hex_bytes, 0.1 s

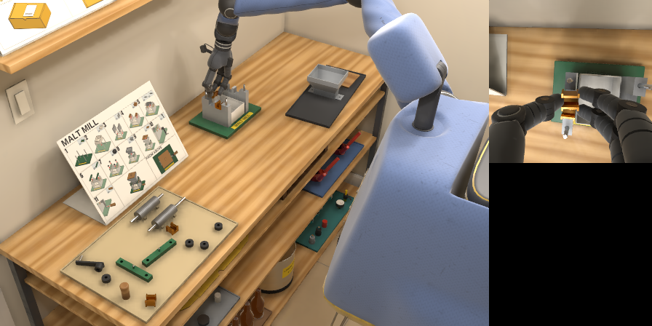R -105 1148 1859, -19 98 -1, 53 12 84, 20, tips 0 -22 176, 15 21 178, -15 21 178. Base. Camera 1297, 0 63 78, 100 -1 0

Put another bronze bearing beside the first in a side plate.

7F8800813812805811F7E800800800800800800800800800800800800
